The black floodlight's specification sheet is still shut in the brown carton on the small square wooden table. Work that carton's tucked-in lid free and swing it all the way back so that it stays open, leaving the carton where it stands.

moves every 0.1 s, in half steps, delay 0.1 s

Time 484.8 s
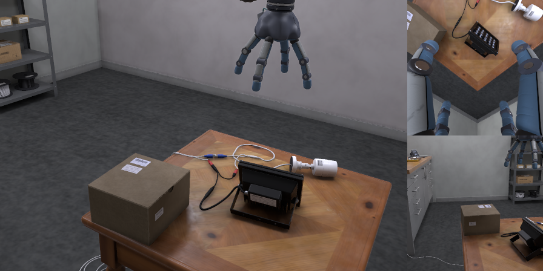C525 R542566476500600500586500449150t500414647i586500647m500586647r414500647e531522540

hold
R500504500
R500514500e500514500
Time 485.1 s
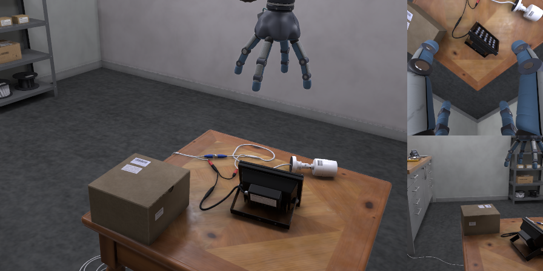C525 R542566476500600500586500449150t500414647i586500647m500586647r414500647e531522540

R500528500e500530500
R500542500e500542500
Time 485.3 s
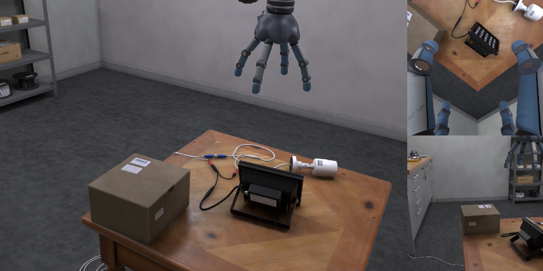C525 R542568476500600500586500449150t500414647i586500647m500586647r414500647e531523540

R500552500e501546502
R500554500e499546503
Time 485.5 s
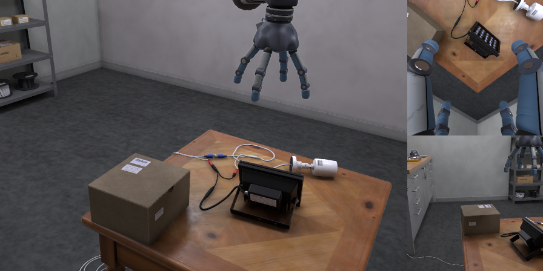C525 R542573476500600500586500449150t500414647i586500647m500586647r414500647e531527540

R500548500e501544502
R500540500e500542500
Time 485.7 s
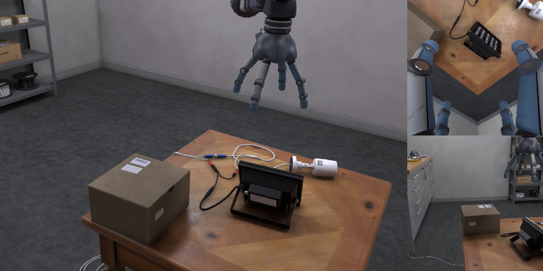C525 R542579476500600500586500449150t500414647i586500647m500586647r414500647e531532540

R500538500e500542500
R500542500e500542500
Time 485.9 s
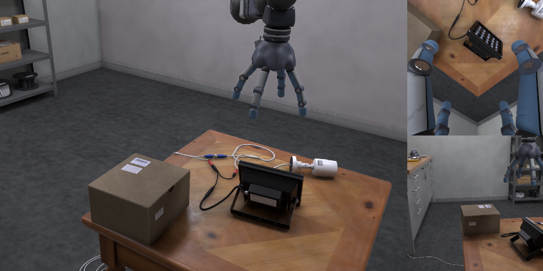C525 R542583476500600500586500449150t500414647i586500647m500586647r414500647e531537540

R500542500e500542500
R500540500e500542500
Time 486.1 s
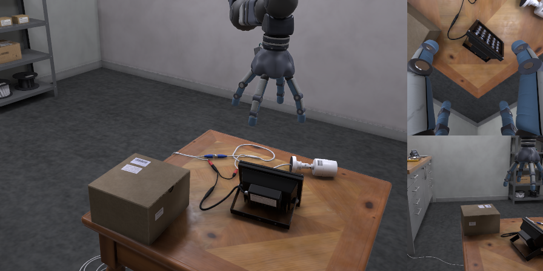C525 R542588476500600500586500449150t500414647i586500647m500586647r414500647e531541540

R500542500e500542500
R500542500e500542500
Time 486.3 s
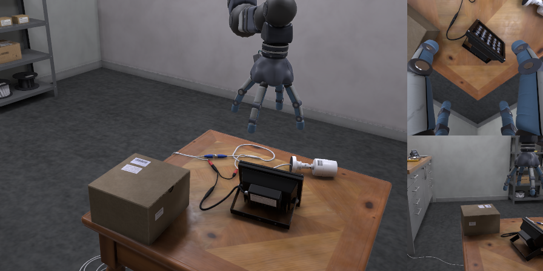C525 R542592476500600500586500449150t500414647i586500647m500586647r414500647e531546540

R500534500e502540499
R500520500e501532497
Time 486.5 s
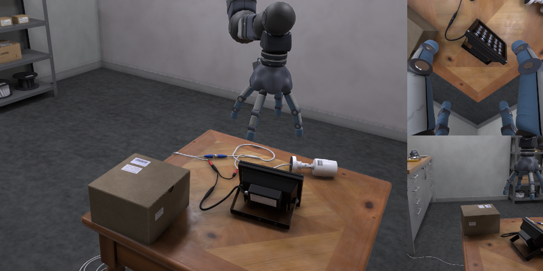C525 R542597476500600500586500449150t500414647i586500647m500586647r414500647e531550540

hold
hold
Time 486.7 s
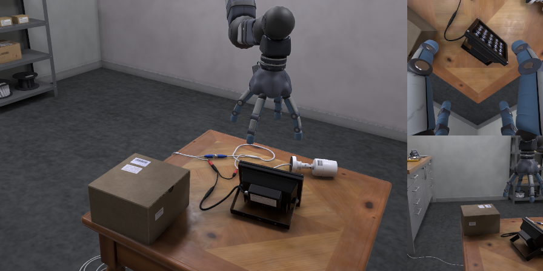C525 R542599476500600500586500449150t500414647i586500647m500586647r414500647e531554540

hold
hold
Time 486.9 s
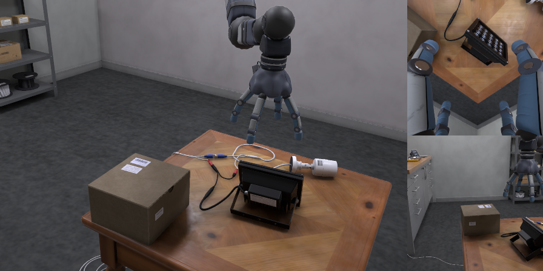C525 R542598476500600500586500449150t500414647i586500647m500586647r414500647e531555539

hold
Rt500499499i501500499m500501499r499500499
Rt500493496i508500496m500508496r492500496
Rt500483490i518500491m500518491r482500491
